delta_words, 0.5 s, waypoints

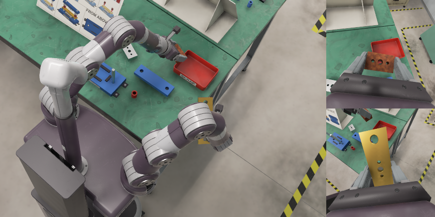R 329 1527 701, -6 76 65, 100 0 9, 56. L 242 1614 1068, 56 75 36, 53 1 -85, 76. Base. Camera 1802, 10 89 44, 99 -11 0

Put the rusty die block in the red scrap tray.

R left 1 up 2 tipaway 0 close 10 L left 1 up 2 tipaway 0 close 10 B506497435
